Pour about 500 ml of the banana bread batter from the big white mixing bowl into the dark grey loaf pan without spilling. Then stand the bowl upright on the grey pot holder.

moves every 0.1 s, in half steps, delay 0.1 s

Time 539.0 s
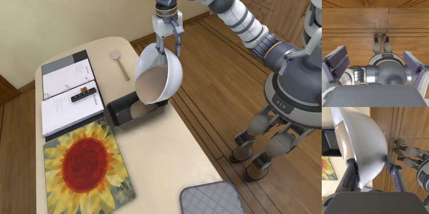C553 R493601385496600500590504543047e543575422 L574590322499600500456500590120e625563290

hold
R498488500
R504484501
hold
hold
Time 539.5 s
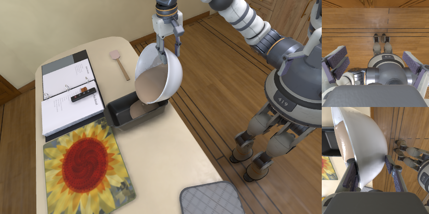C553 R493602385497600500590503543047e542576423 L573591322500600500456500590120e624564289

hold
hold
R504484501
R504482501
R502484500497500504500
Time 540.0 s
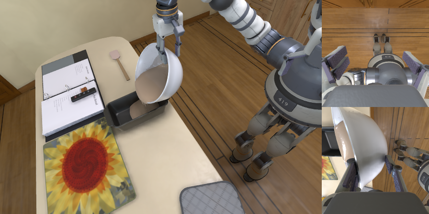C553 R493603385497600500590503543047e542576423 L573591322500600500456500590120e624564289

L502500500
hold
R500486500499500504500
hold
R500486498
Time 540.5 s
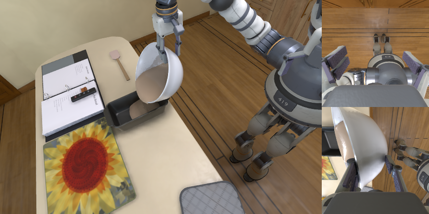C553 R493602385498600500590502543047e542576421 L573591322500600500456500590120e624564289

R500488498497500504500
R500486498
hold
R500488498499500504500e505496482 Le500498500
R500488500e507494483 Le500502502
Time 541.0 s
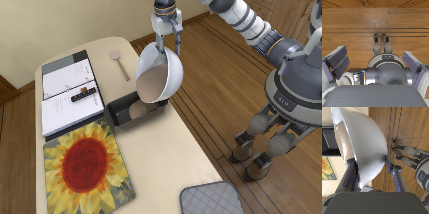C553 R493601385500600500590500543047e541577419 L573591322500600500456500590120e624564289

Re506496475
R502486500e506492499 Le500498500
Re503494505 Le510494503
R506484503500500502500
hold
